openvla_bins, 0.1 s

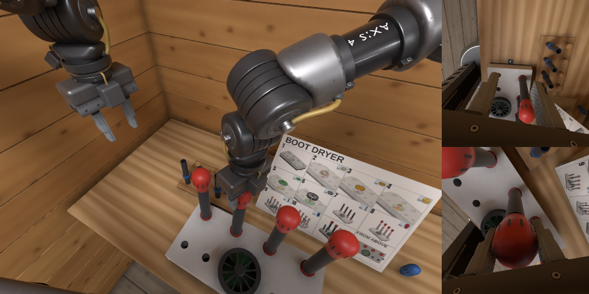R 49 119 452, 1 70 71, 78 -46 43, 46. L -214 -40 413, 0 68 73, 60 -58 55, 44. Base. Camera 696, 0 -69 -73

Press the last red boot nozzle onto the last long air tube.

128 131 131 128 128 128 83 128 128 128 128 128 128 102 128 128 128
